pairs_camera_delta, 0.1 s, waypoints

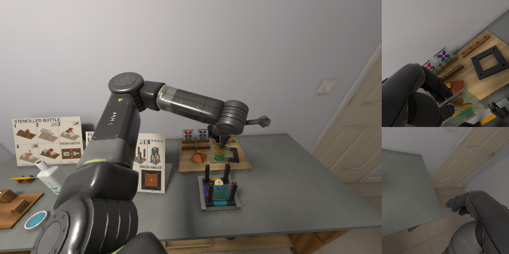R 378 21 149, 3 84 55, 70 -41 59, 96, tips 15 -12 123, 21 106 124, 4 106 125, -13 107 122, -28 104 102. L 123 75 525, 2 82 58, 2 58 -82, 0, tips 15 -39 124, 24 -53 125, 6 -53 125, -10 -43 56, -22 -41 51. Base. Head 44 31. Camera 629, -3 -84 -54

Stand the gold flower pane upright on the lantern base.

R: position x=+0 y=+0 z=+0 rotation rx=-0.3 ry=+0.0 rz=+0.1 thumb thumb_x=+0 thumb_y=+0 thumb_z=+0 | L: position x=+0 y=+10 z=+6 rotation rx=+0.1 ry=+0.0 rz=+0.0 thumb thumb_x=+2 thumb_y=-13 thumb_z=-5 index index_x=-2 index_y=+6 index_z=-3 middle middle_x=+0 middle_y=+6 middle_z=-3 ring ring_x=+0 ring_y=+0 ring_z=+0 little little_x=+0 little_y=+0 little_z=+0 | base forward=+0 left=+0 turn_left=+0.0 | head pan=-0.6 tilt=-0.3
